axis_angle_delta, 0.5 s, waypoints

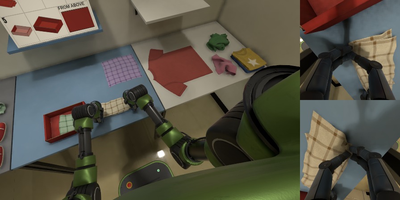R 532 -99 19, -1 0 -100, -88 -48 1, 0, tips 0 -6 145, 12 6 146, -12 6 146. L 537 103 19, 0 0 -100, 88 -48 0, 0, tips 0 3 140, 12 -5 144, -12 -5 144. Base. Camera 95 -27 842, 46 -21 -86, -41 -91 0

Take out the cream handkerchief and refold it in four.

right position: -0.4 -0.2 1.2; gripper: 3.0; thumb: 0.0 -1.8 0.1; index: 0.0 1.7 0.1; middle: 0.0 1.8 0.1
left position: 0.0 0.0 0.0; thumb: 0.0 -1.4 -0.8; index: 0.0 1.2 -0.6; middle: 0.0 1.2 -0.7
base: 0.0 0.0 0.0
